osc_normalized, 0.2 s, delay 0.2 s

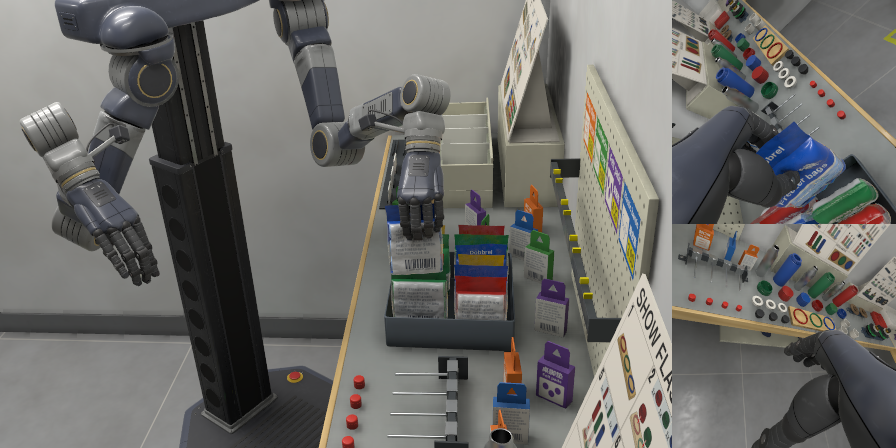R 291 -447 1108, 0 -1 -100, 100 0 0, 96, tips 15 -12 123, 21 106 124, 4 106 125, -13 107 122, -28 104 102. L 548 -35 1045, -2 4 -100, -47 88 4, 8, tips 16 -35 124, 21 -58 125, 4 -58 124, -13 -55 122, -27 -55 110. Base. Camera 1258 -972 1708, -61 63 -48, 75 65 -9

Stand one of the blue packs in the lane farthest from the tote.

[0.000, 0.000, 0.000, 0.000, 0.000, 0.000, -1.00, 0.000, 0.000, 0.000, 0.000, 0.000, 0.000, 0.000, 0.000, 0.000, 0.000, 0.000, 0.000, 0.000, 0.000, 0.000, -0.001, 0.003, 0.002, 0.000, 0.000, 0.000, 1.00, 0.000, 0.000, 0.000, 0.000, 0.000, 0.000, 0.000, 0.000, 0.000, 0.000, 0.000, 0.000, 0.000, 0.000, 0.000, 0.000, 0.000, 0.000]
